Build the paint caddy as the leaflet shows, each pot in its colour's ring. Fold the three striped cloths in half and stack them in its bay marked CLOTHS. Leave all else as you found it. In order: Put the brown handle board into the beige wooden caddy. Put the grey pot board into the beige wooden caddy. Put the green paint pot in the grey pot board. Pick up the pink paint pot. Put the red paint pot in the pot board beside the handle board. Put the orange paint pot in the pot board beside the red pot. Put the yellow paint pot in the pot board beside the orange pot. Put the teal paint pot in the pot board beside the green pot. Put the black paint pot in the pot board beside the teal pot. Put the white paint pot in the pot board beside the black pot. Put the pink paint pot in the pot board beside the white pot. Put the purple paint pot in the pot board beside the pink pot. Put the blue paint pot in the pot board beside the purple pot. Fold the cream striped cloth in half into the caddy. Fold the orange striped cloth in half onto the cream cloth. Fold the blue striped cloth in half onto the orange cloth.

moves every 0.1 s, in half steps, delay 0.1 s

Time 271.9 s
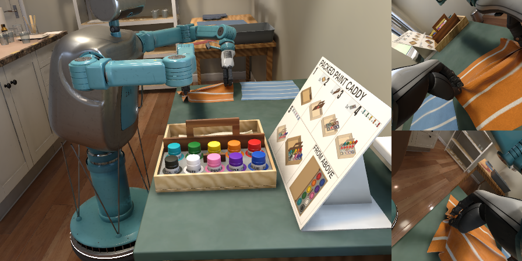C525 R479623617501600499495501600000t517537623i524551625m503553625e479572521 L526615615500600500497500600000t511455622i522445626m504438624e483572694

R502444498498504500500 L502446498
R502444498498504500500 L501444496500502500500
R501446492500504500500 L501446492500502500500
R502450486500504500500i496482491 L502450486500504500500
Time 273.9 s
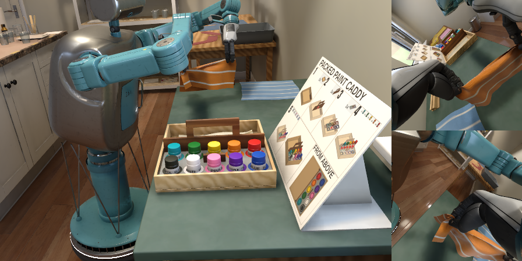C525 R481592601500600499504501600000t516537623i521552625m507552626e476557508 L528585600500600500504500600000t511455622i522445626m504438624e492558679

hold
hold
hold
hold
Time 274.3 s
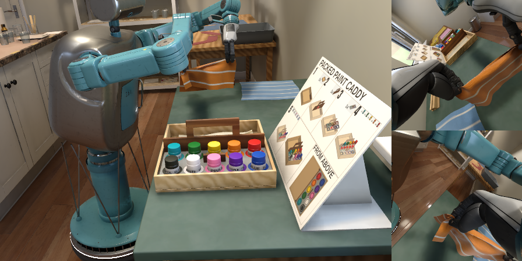C525 R481592601500600499504501600000t516537623i521552625m507552626e476557508 L528585600500600500504500600000t511455622i522445626m504438624e492558679

hold
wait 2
B500499500
B501494500
B502484500
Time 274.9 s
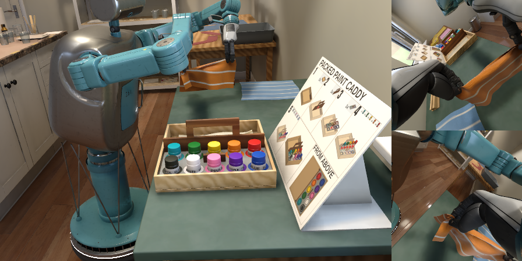C525 R481592601499600499504501600000t516537623i521552625m507552626e476557508 L528585600500600500504500600000t511455622i522445626m504438624e492558678

B504472501
B506461501
B507452501
L500500498 B508445501
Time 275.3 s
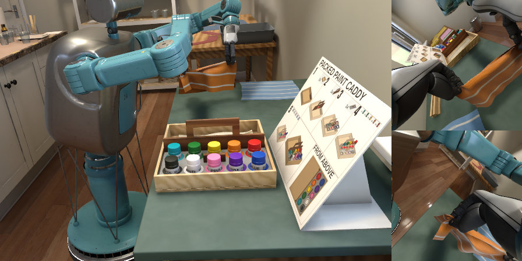C525 R481592590500600498504502600000t516537623i521552625m507552626e475557497 L527585589500600500504500600000t511455622i522445626m504438624e491558667

B509440501
B509437501
B509438501
B508441501
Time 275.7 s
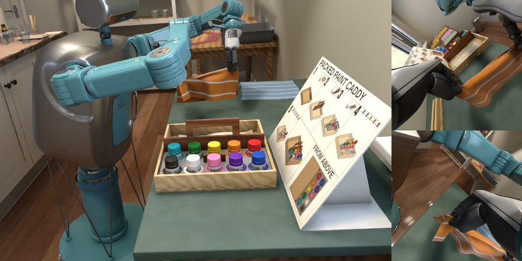C525 R480592564499600499503501600000t516537623i521552625m507552626e475557470 L526585563500600500504500600000t511455622i522445626m504438624e490558641

B508446501
B507452501
B505461500
B504472500
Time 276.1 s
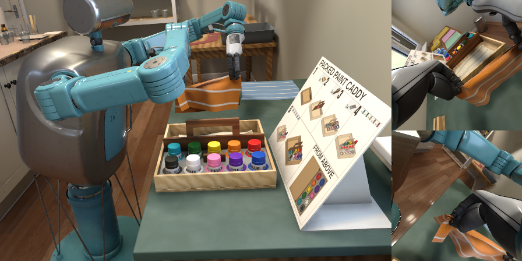C525 R479592539500600499503501600000t516537623i521552625m507552626e474557446 L525585538500600500503500600000t511455622i522445626m504438624e489558617

B502484500
hold
hold
hold
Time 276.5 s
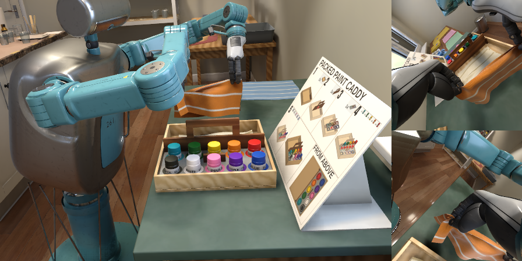C525 R479592531499600499503501600000t516537623i521552625m507552626e474557437 L525585530500600500503500600000t511455622i522445626m504438624e489558608

hold
hold
hold
hold
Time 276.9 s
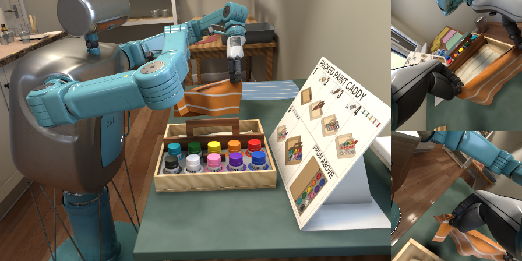C525 R479592531499600499503501600000t516537623i521552625m507552626e474557438 L525585530500600500503500600000t511455622i522445626m504438624e489558609

hold
hold
hold
hold
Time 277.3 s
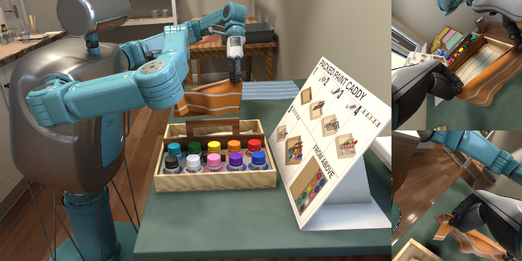C525 R479592531500600499503501600000t516537623i521552625m507552626e474557438 L525585530500600500503500600000t511455622i522445626m504438624e489558609

hold
hold
hold
hold
